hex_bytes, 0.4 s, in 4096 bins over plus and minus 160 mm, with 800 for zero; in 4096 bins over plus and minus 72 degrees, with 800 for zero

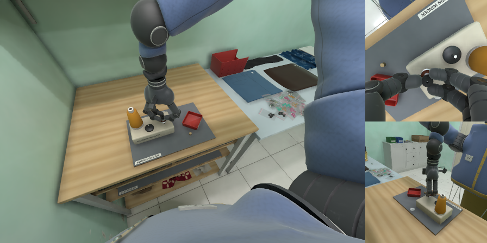R -86 453 385, 0 100 0, -97 0 26, 9, tips 0 -18 158, 15 14 160, -15 13 160. Camera 547, 0 78 63, 100 0 0

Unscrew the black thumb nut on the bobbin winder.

7EC809804804803363FFF80080F7FE8007F18008007E27FD
